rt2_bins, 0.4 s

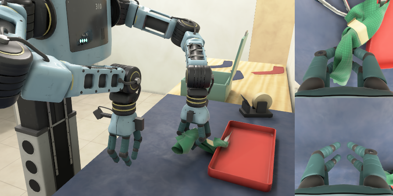R 312 -146 80, 0 0 -100, -2 100 0, 13, tips 19 -15 131, 19 15 131, -19 15 131, -19 -15 131. L 446 57 49, 0 0 -100, 99 -14 0, 0, tips 18 10 130, 19 -5 129, -19 -8 130, -19 7 130. Base. Camera 623 -688 485, -39 85 -35, 91 42 1

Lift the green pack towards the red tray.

0 128 128 128 128 128 128 224 128 128 128 128 128 128 128 128 128 128 128 128 127 128 127 128 128 127 255 128 128 128 128 128 128 128 128 128 128 128 128 128 128 128
